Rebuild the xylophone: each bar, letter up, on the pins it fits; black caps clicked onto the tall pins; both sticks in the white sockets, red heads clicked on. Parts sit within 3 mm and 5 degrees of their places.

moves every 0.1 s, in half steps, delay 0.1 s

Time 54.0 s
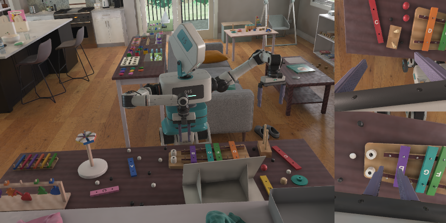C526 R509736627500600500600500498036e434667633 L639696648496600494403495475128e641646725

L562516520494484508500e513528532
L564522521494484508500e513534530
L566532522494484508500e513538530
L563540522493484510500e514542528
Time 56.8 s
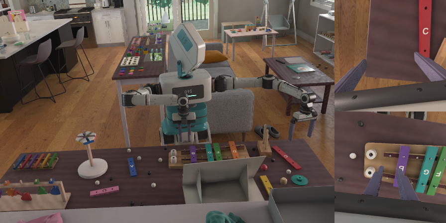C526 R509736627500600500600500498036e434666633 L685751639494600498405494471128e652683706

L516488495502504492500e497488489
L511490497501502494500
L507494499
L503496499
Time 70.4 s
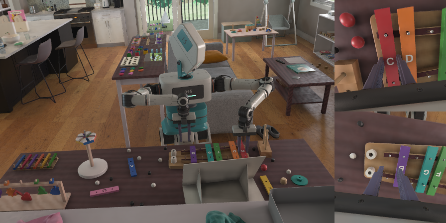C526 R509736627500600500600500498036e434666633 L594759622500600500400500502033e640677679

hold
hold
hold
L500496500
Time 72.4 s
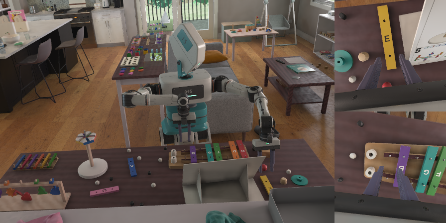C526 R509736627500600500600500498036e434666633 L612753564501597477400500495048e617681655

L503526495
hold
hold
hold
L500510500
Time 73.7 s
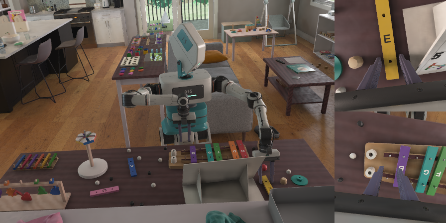C526 R509736627500600500600500498036e434666633 L612769563501596474400500494048e616690655

L500500500500500500460
L500500500500500500460
L500500500500500500460
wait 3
L500500500500500500460
L500500500500500500490
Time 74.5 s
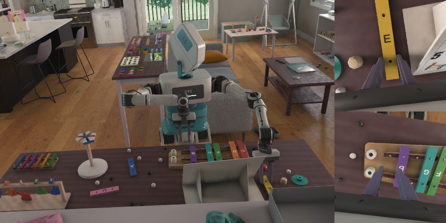C526 R509736627500600500600500498036e434666633 L612769563501596474400500494033e616690655

L500498500500500500490
L500484500500500500490
Re500500500 L500464500e500476500
L500436500e504462500
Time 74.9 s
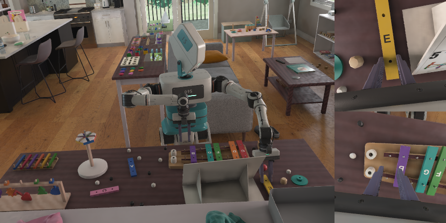C526 R509736627500600500600500498036e434666633 L612766563501597474400500494033e617689655

L500414500500502500500e506458506
L501402503e505454507
L500398504e502450508
L497398514500502500500e510450515
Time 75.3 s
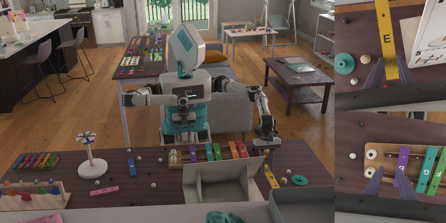C526 R509736627500600500600500498036e434666633 L612747563501596474400500495033e618680656

L496402529e523448528
L493420555500502500500
L491442577
L488470591500502500500
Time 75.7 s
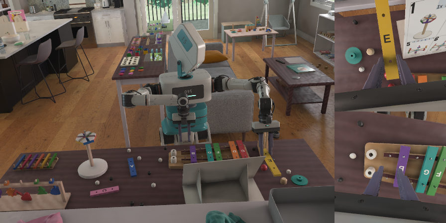C526 R509736627500600500600500498036e434666633 L611728573501596473400500497033e624669662

L486496599502502501500
L482512601502502501500e557500571
L473518601502502501500e548506567
L463522598502502501500e539508559
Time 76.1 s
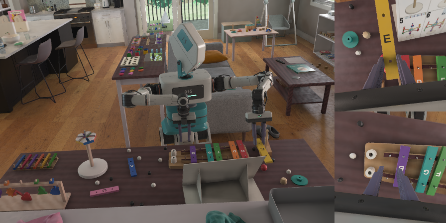C526 R509736627500600500600500498036e434666633 L607727594501596473400501498033e638667678

L455522592e527508546
L443522585502502501500e519506533
L434522580e511500522
L426520574501502503500
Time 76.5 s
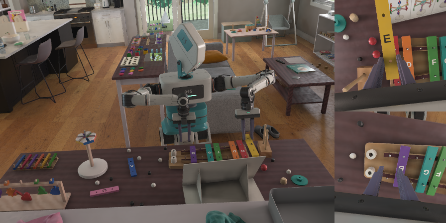C526 R509736627500600500600500498036e434666633 L596731614501596473400501499033e644668689

L423522568
L421528562502502501500
L421536558502504501500
L432550550
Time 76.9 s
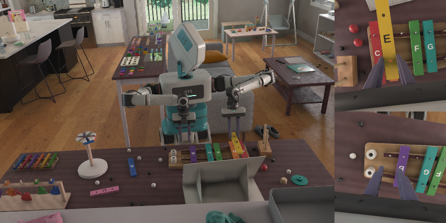C526 R509736627500600500600500498036e434666633 L579737629501596473400501500033e643667688

L449560541
L469554524501502503500e486510475
L486538509
L496518503
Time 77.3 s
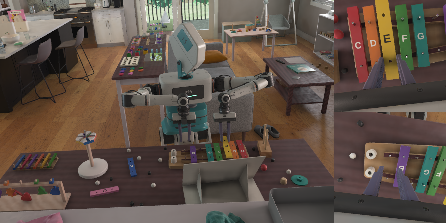C526 R509736627500600500600500498036e434666633 L570748636499596473400500502033e639669680

L500506500
hold
hold
L500508500
L500520500499500497500
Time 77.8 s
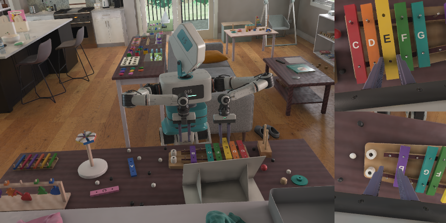C526 R509736627500600500600500498036e434666633 L570750636499596473400500502033e639670680

L500526500
L500526500
L500524500
L500522500
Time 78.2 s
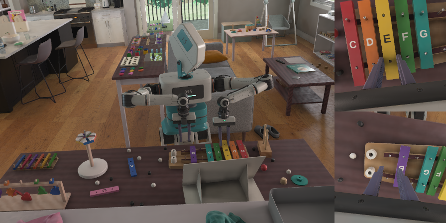C526 R509736627500600500600500498036e434666633 L570755636500596473400501502033e639672678

L500514500
hold
hold
L502502501502500501510
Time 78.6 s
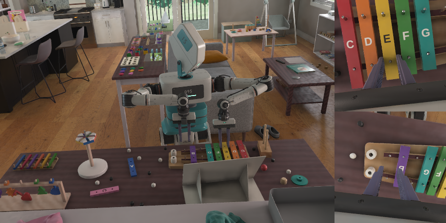C526 R509736627500600500600500498036e434666633 L570758636500596473400501502033e639674677

L502502501500500500504
hold
hold
hold
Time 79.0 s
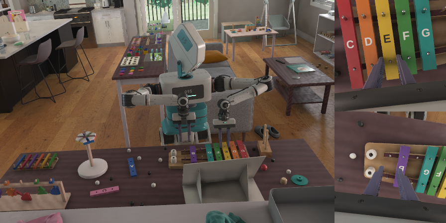C526 R509736627500600500600500498036e434666633 L570758636500596473400500502033e639674677

hold
L500492500
L500478500
L503458499502500501500
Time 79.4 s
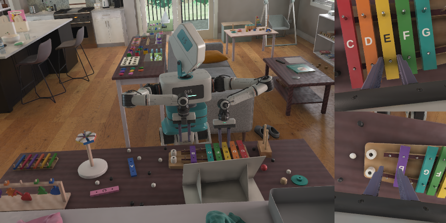C526 R509736627500600500600500498036e434666633 L570758636500596473400501502037e639674677

L507436495504500500500
L526430489507500499500e509466530
L551436477512500499500
L569448469513500500500
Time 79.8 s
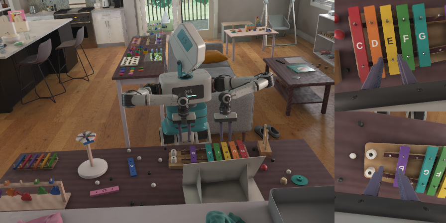C526 R509736627500600500600500498036e434666633 L573745635500597476400500502037e640668682

L578458465513500500500
L582464462512500499500
L582466462513500498500
L583470463513500498500
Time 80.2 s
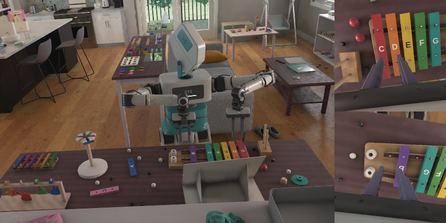C526 R509736627500600500600500498036e434666633 L589735628499599486400499502037e644668689

L584472461510500498500
L582472462510500498500e493490492
L575474465510500498500e490488485
L561478471508500498500e489490483
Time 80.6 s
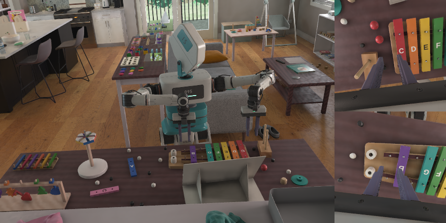C526 R509736627500600500600500498036e434666633 L608728619499600495400499502037e644668689

L543486480
L524492488502500496500
L512496495
hold
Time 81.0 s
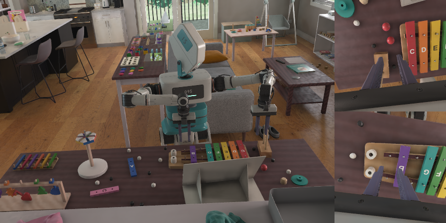C526 R509736627500600500600500498036e434666633 L618725615499600500400499502037e642666686

hold
hold
B504500496
B517500484
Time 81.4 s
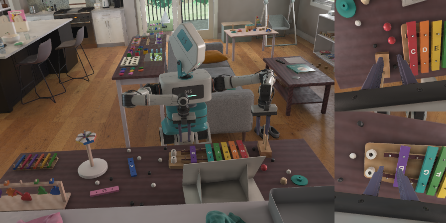C526 R509736627500600500600500498036e434666633 L618724614500600500400500502037e642666685

B532499470
R498504495 L497504494 B542498461
B543498459
B536499466
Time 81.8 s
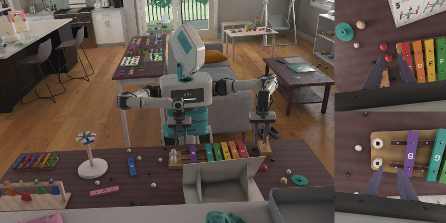C526 R501736613500600500599500488036e428666628 L608725590500600500401500512037e639666663

B520500481
L503500504
hold
hold
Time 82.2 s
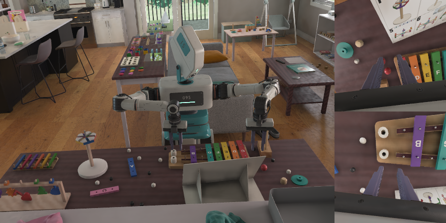C526 R496736607500600500599500483036e423666623 L602725578500600500401500517037e636666644

L499500497
hold
hold
hold
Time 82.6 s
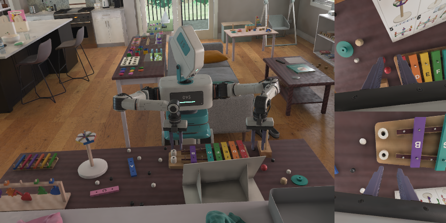C526 R496736607500600500599500483036e423666624 L602725579500600500401500517037e636666646

hold
R486502501500498500519
R464506503500494500500
R438512505500492500500
R417516510500488500500
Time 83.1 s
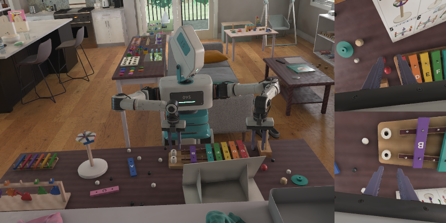C526 R492737607500600500599500485038e419667625 L602725579500600500401500517037e636666645

R403518512500486500500
R400520510502486501500
R398520509502486501500e426520570
R398518509499484502500e433518575
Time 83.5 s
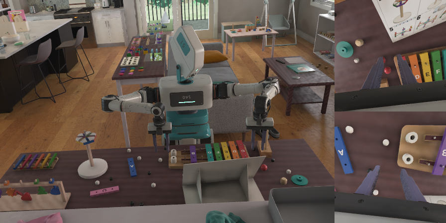C526 R472741609501600500600499495055e402673637 L602725579500600500401500517037e636666645

R399518511499484502500e437524580
R399522511502486501500e445524582
R400526510502484501500
R402530509499484502500
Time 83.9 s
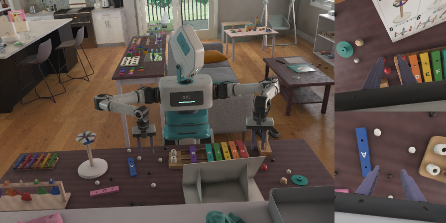C526 R449745612501600500600499507055e387678655 L602725579500600500401500517037e636666645

R411542509499484502500
R426550508501484503500
R455546503501488503500
R481536501499492502500
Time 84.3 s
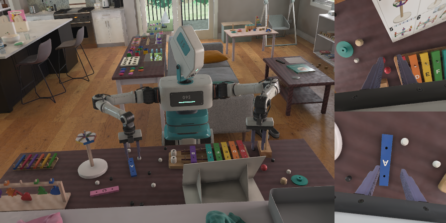C526 R430754614501600500598499519055e381684671 L602725579500600500401500517037e636666645

R493520501
hold
hold
hold
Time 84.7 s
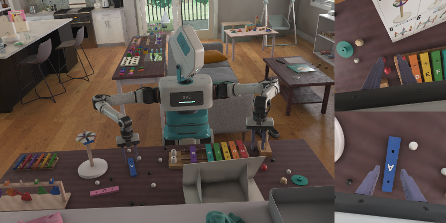C526 R427759614500600500597500523055e380685672 L602725579500600500401500517037e636666645

hold
R501510498
R501522498
R500534500
R500540500
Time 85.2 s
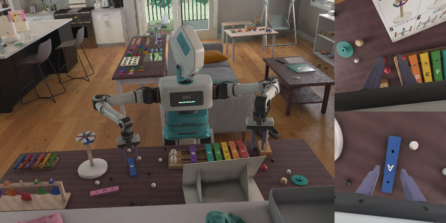C526 R427761614500600500597500523055e380686672 L602725579500600500401500517037e636666645

R500536500
R500526500
R500512500
hold
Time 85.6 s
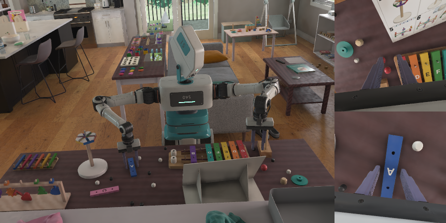C526 R427769614500600500597500523055e381687671 L602725579500600500401500517037e636666645

hold
R500500500500500500460
R500500500500500500460
R500500500500500500460
R500500500500500500460
